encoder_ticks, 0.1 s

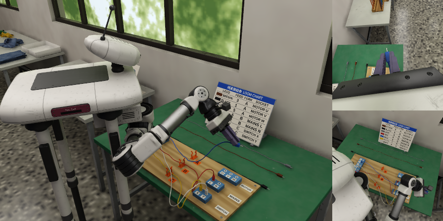R joints 110 100 -53 128 -101 95 64, 561 -328 431, 49 -52 -70, -73 -68 0, 12. Torso joints 674. Base. Camera 116 -1170 1080, 18 86 -48, 97 -23 -5
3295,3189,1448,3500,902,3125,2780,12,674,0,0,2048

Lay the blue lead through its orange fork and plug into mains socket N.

3291,3186,1436,3507,892,3121,2789,0,674,0,0,2048
